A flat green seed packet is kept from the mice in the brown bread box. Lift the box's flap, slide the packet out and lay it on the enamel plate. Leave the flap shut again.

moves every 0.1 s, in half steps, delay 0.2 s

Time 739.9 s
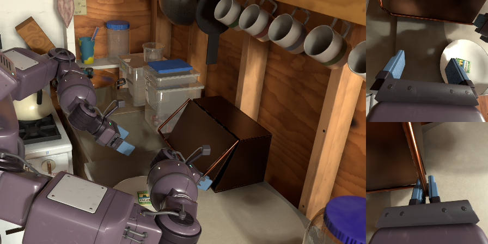C527 R529681509572558538545502411010e504643405 L465666538575562525532500405092e393621603

R506510499496502499500
R504510498
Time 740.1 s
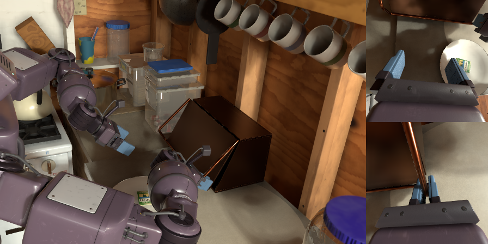C527 R529681509572558538545502411010e504644405 L465666538575562525532500405092e393621603

R503508500
R503508500
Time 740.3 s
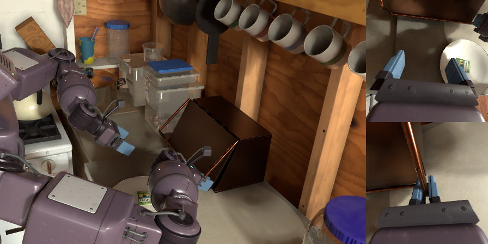C527 R530682509573558538545502411010e504644405 L465666538575562525532500405092e393621603

R503508500
R503508500
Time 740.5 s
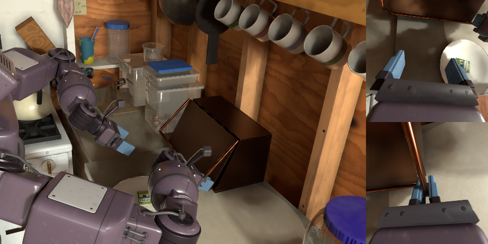C527 R530682509573558537545501411011e504644405 L465666538575562525532500405092e393621603

R503508500
R503508500
